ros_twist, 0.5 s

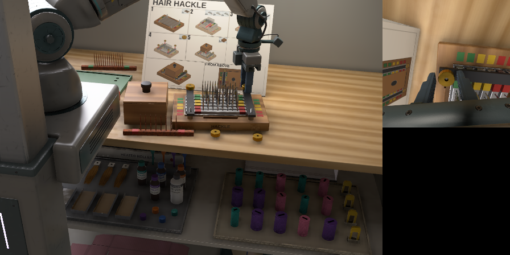R 540 -421 67, 0 0 -100, -94 -34 0, 36. Base. Camera -883 -466 716, 86 13 -49, 16 -99 2

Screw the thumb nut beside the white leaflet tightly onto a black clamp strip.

twist: {linear: {x: -0.001, y: 0.001, z: 0.000}, angular: {x: 0.00, y: 0.00, z: 0.15}}
gripper: {position: 0.000}
cmd_vel: {linear: {x: 0.000, y: 0.000}, angular: {z: 0.000}}
